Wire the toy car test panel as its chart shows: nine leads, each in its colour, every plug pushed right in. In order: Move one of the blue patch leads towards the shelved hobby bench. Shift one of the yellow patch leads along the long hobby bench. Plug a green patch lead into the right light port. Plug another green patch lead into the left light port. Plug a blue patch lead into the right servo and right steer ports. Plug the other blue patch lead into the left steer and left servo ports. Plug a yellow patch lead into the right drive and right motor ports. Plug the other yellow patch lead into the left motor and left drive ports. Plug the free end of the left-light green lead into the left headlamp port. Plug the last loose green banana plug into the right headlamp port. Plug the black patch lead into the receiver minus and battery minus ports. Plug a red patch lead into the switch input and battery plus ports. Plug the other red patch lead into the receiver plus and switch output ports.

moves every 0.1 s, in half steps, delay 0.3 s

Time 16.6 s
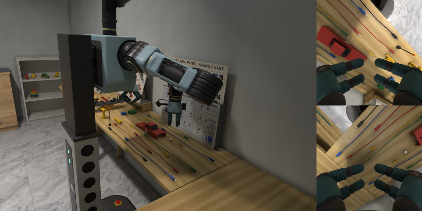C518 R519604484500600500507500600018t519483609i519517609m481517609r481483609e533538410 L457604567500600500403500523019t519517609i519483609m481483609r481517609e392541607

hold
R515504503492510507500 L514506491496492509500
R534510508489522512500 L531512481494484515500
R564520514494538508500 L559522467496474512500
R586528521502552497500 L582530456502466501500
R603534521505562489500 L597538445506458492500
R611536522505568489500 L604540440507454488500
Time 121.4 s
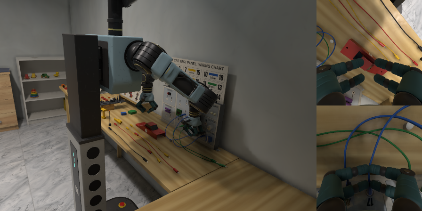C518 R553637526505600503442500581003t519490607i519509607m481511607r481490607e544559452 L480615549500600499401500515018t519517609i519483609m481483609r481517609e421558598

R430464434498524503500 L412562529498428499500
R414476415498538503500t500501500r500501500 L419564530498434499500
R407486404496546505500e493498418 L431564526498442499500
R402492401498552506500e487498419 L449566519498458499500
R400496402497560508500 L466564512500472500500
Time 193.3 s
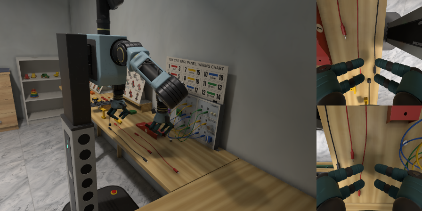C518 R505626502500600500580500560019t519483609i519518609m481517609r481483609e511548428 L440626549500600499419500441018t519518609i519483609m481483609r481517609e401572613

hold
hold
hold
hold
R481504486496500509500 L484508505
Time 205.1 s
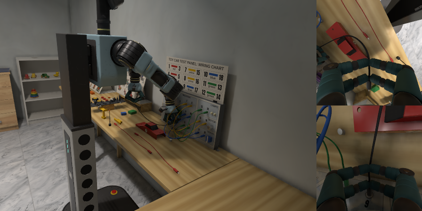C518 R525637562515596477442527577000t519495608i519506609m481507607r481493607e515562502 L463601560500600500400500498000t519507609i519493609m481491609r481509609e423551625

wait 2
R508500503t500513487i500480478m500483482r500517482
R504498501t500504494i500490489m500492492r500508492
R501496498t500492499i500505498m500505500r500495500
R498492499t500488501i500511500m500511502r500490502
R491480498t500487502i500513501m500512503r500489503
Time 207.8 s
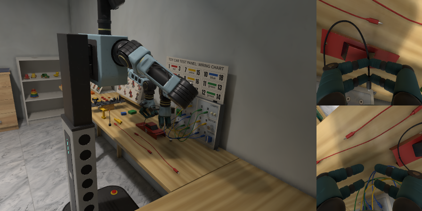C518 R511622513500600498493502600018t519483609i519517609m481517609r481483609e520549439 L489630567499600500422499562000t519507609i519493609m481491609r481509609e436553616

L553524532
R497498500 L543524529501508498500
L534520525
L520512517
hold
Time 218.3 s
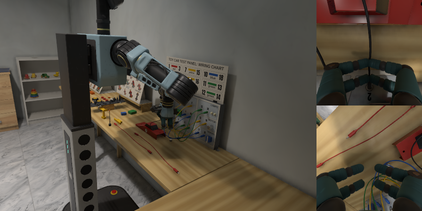C518 R512621510500600500498500600018t519483609i519517609m481517609r481483609e520547437 L512638580505600503441500581000t519505607i519494608m481494608r481507608e445553606

R510520423499548502500 L497494500t500511501i500490500m500491500r500509500
R510520406502558501500 L493486500t500513502i500488501m500489501r500511501e500488510
R510522396502564501500 L489474495t500511503i500488502m500488503r500512502
R509522390500568503500 L474460481499498502500t500504502i500494502m500493502r500507502
R510522388500568503500 L458450462499492502500i500498501m500498501r500502501
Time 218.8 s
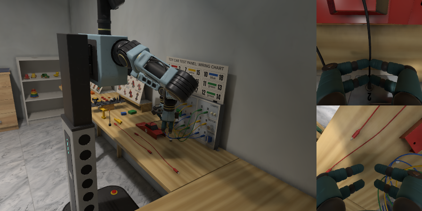C518 R514624499499600500522500598018t519483609i519517609m481517609r481483609e517539429 L513637580505600503441500581009t519513608i519488608m481488607r481512608e445553607

R512522389500568503500 L439458435498480503500t500499500
R515524389500568500500 L425472413498466503500
R515528395500564500500 L415486396496456505500
R514532406500558500500 L413492386495448504500e495526486
R509542427502544501500 L416494381494440505500
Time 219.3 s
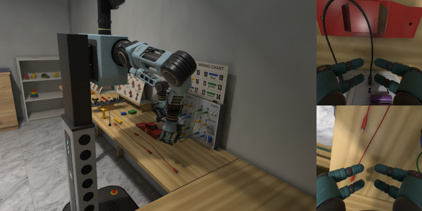C518 R516629479498600502560500580018t519483609i519517609m481517609r481483609e513525421 L506630574504600503437500577018t519517609i519483609m481482609r481518609e443550611

R505550449500530500500 L423494379494432505500
R503548472500516500500 L437496377493418502500
R501540488 L447498376493406502500
R498524496 L461500382494396501500
R497512500 L467500389494394501500
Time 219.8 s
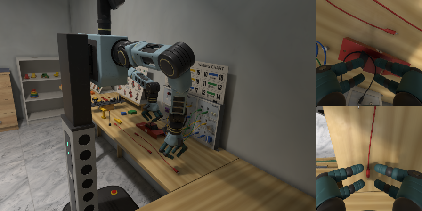C518 R519638463498600503584500554018t519483609i519517609m481517609r481483609e511519419 L489628548500600501409500542018t519517609i519483609m481483609r481518609e442558606

L477498403496402499500e499542430
L480498419496414499500
L485498439497434498500
L489500457498452499500
L492500477498472499500
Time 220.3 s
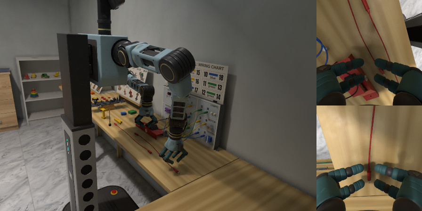C518 R519641463498600503585500553018t519483609i519517609m481517609r481483609e511522420 L483628526500600498403500474018t519517609i519483609m481483609r481518609e442568592

L496500489
hold
hold
hold
hold
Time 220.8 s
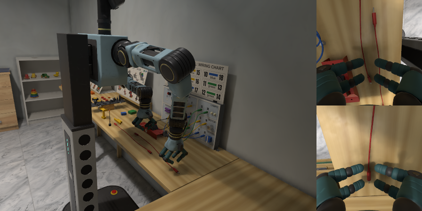C518 R519641463498600503584500553018t519483609i519517609m481517609r481483609e511522420 L482628520501600497411500454018t519517609i519483609m481483609r481518609e441570588

hold
hold
hold
L496498502
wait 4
R493516502500502500500
R492532504
R491544506500504500500
R494542505
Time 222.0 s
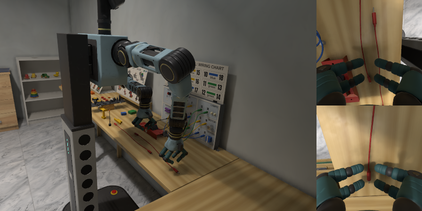C518 R519641463498600503584500553018t519483609i519517609m481517609r481483609e511522420 L481628521502600497411500454018t519517609i519483609m481483609r481518609e441570588

R496538502
R497532500 L497500500
hold
R497510500
hold
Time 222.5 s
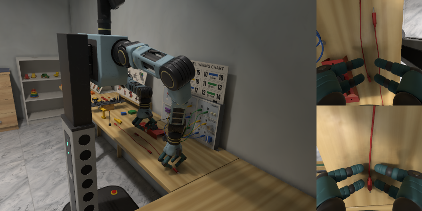C518 R518648463498600503586500552018t519483609i519517609m481517609r481483609e512529421 L481628521502600497411500454018t519517609i519483609m481483609r481518609e441570588

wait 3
Rm500500501
hold
hold
R499502502t500505500i500495500m500496501r500504501
R499504502
Rt500505500m500496501r500504501
Rt500505500i500495500m500496501r500504501
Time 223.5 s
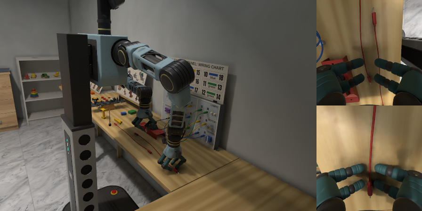C518 R518651463498600503586500552018t519483609i519517609m481517608r481483608e512531422 L481629521502600497411500454018t519517609i519483609m481483609r481518609e441570588

Rt500505500i500495500m500496501r500504501
Rt500505500i500495500m500496501r500504501
Rt500505500i500495500m500496501r500504501
Rt500504500i500495500m500502501r500498501
Rt500505500i500495500m500502501r500498501
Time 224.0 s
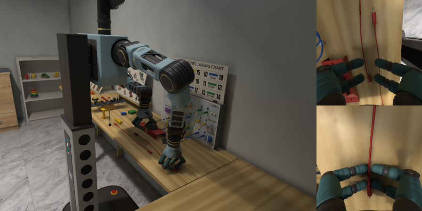C518 R518651464498600503586500552003t519491609i519510609m481510608r481489608e512532422 L481628521502600497411500454018t519517609i519483609m481483609r481518609e441570588

Rt500505500i500495500
Rt500501499i500499499m500500501r500500501
R498504499t500502498i500496497m500496499r500504499
Rt500503497i500495496m500495498r500505498
hold
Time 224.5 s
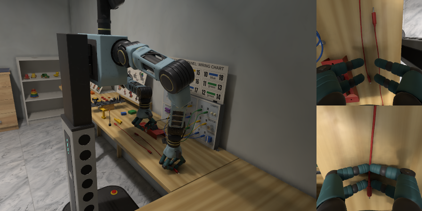C518 R518651464498600503586500552000t519495610i519508610m481511609r481489609e512531422 L481628521502600497411500454018t519517609i519483609m481483609r481518609e441570588

hold
R498500499 L496500502
R498484499 L491504513500502500500
R495464496498500499500t500503498r500502499 L482512524500506500500
R483444485494506495500i500496498m500498499 L473524537500510500500
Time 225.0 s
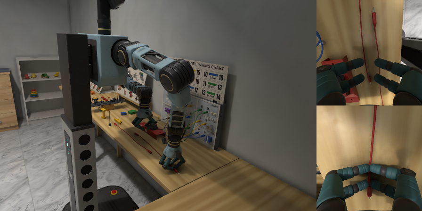C518 R518651464498600503586500552000t519494609i519508609m481509608r481491608e512532422 L481628521502600497411500454018t519517609i519483609m481483609r481518609e441570588

R467436471488512493500 L466538542500512500500
R456438452483518490500 L470548537
R453444438480520490500 L478552526500506500500
R461458439486518492500 L487546515
R471474449491514496500 L494538508
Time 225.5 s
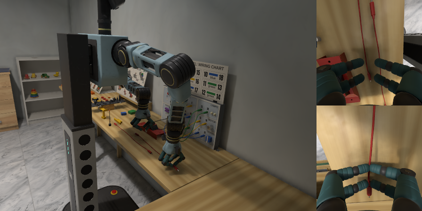C518 R517644461500600500587500550000t519494610i519508610m481509609r481491609e511525420 L478632525501600497409500458018t519517609i519483609m481483609r481518609e437571593

R479490477
R483502503
R488506513 L497502500
R493504512
hold
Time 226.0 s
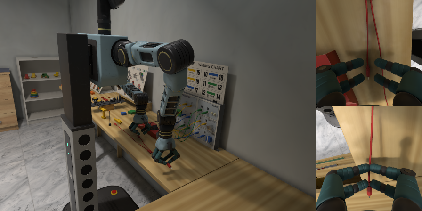C518 R510637451504600491592500540000t519494610i519508610m481509609r481491609e509515419 L476641529501600497408500460018t519517609i519483609m481483609r481518609e434573594

hold
hold
hold
hold
L501516506500498500500e503498500
L502532511500496500500e498502499
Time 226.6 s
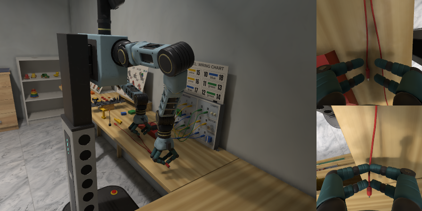C518 R509637453504599491592500539000t519494610i519508610m481509609r481491609e510517419 L476641529501600497408500460018t519517609i519483609m481483609r481518609e434573594

L501544513e498506496
L500544510500496500500e495508494
L498540506
L498532503
L497522500
hold
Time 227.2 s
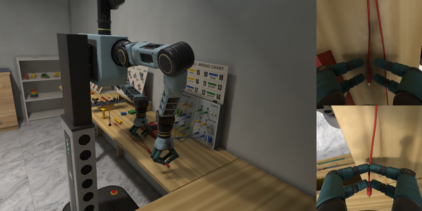C518 R509637453504599491592500539000t519494610i519508610m481509609r481491609e510517419 L476647531501600497409500459018t519517609i519483609m481483609r481518609e434573594

hold
hold
hold
hold
hold
L499502502t500495500i500505500m500505501r500495501
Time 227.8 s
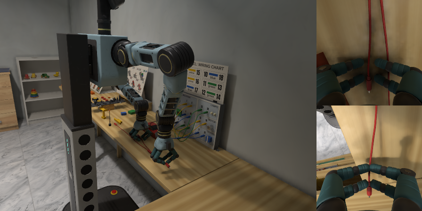C518 R509637453504599491592500539000t519494610i519508610m481509609r481491609e510517419 L476651531501600497409500458018t519517609i519483609m481483609r481517609e433574592

L499504502m500505500r500495500
Lt500495500i500505500
Lt500495500i500505500m500505501r500495501
Lt500495500i500505500m500504501r500496501
Lt500495500i500505500m500504501r500496501
Lt500495500i500505500m500499501r500501501
Lt500495500i500505500
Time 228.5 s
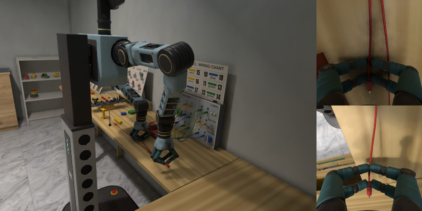C518 R509637452504599491592500539000t519494610i519508610m481509609r481491609e510517419 L476651531501600497409500458004t519510609i519489609m481490608r481511608e433574592

Lt500495500i500505500
Lt500494499i500506499
Lt500498498i500502498m500501499r500499499
Lt500497497i500505496m500505498r500495498
hold
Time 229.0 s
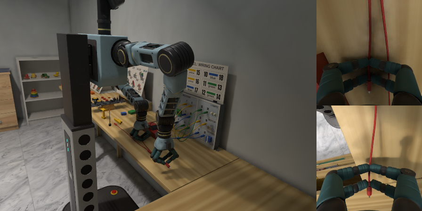C518 R509637453504599491592500539000t519494610i519508610m481509609r481491609e510517419 L476651531501600497409500458000t519505610i519492610m481489609r481511609e433574592

hold
hold
R494500505 L498484496
R493500512 L502464491m500503499
R491496526502494501500 L502438491501502498500i500504498m500502499r500498499
R495488541503486502500 L498424496501504498500
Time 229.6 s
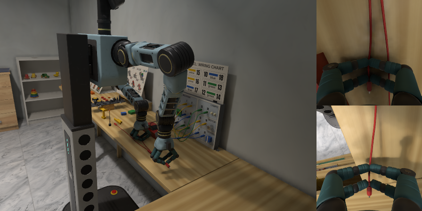C518 R509637453504599491592500539000t519494610i519508610m481509609r481491609e510517419 L476651531501600497409500458000t519505610i519492610m481491609r481509609e433574592

R499474562505468504500 L485420514500510500500
R506458584508452506500 L474422535500514500500e496472552
R508446600511440513500 L466426552502520501500e491466566
R508440608511436518500 L467430562502524501500
R500440614508440523500 L473438567503532502500i500505497
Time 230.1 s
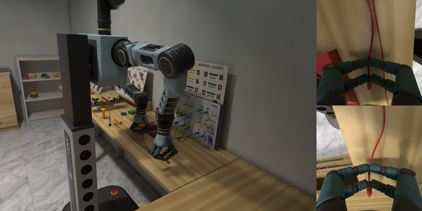C518 R508634462503600494586500552000t519494610i519508610m481509609r481491609e510519419 L475637531502600497408500462000t519505610i519492610m481491609r481509609e434571597

R486444617504446525500 L485450574503540502500
R468452618498458523500 L504468580503552502500
R453460617493468520500e534612555 L520484584502560501500
R440470615487480511500 L534500585502566501500
R432476609486486502500 L544510585503570500500
